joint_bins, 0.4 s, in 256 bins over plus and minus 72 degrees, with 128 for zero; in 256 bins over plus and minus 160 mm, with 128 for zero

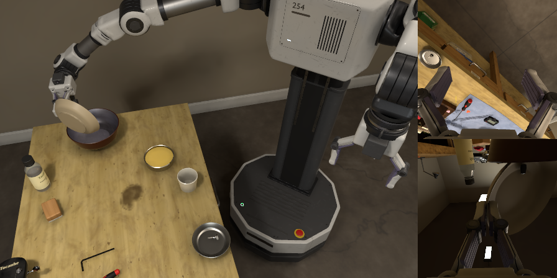R joints 82 50 33 91 -90 -124, 634 -613 130, 77 63 -11, -63 77 6, 2. L joints 149 0 95 0 -54 0, 564 246 317, 0 0 -100, 0 100 0, 96. Torso joints 777. Camera 1070 217 850, -58 -37 -73, -53 85 -1

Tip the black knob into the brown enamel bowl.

126 128 125 131 127 129 0 128 128 128 128 128 128 255 128
